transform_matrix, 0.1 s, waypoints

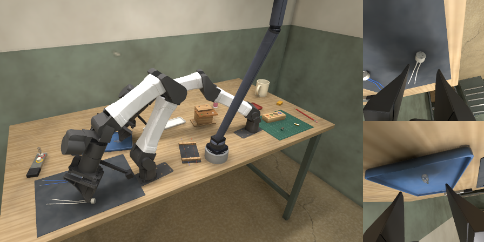R 323 287 39, 35 62 -70, -88 47 -3, 72. L 48 515 41, 8 46 -88, -81 55 21, 47. Camera -570 601 660, 70 -50 -51, -58 -82 2
right matrix: -0.317 -0.880 0.354 0.323 -0.628 0.474 0.617 0.287 -0.711 -0.027 -0.703 0.039; gripper: 0.072
left matrix: -0.582 -0.809 0.080 0.048 -0.698 0.548 0.460 0.515 -0.416 0.212 -0.884 0.041; gripper: 0.047

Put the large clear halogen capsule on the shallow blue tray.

right matrix: -0.312 -0.881 0.357 0.315 -0.626 0.473 0.621 0.268 -0.715 -0.030 -0.698 0.068; gripper: 0.074
left matrix: -0.584 -0.809 0.070 0.047 -0.698 0.544 0.467 0.515 -0.415 0.224 -0.882 0.069; gripper: 0.075
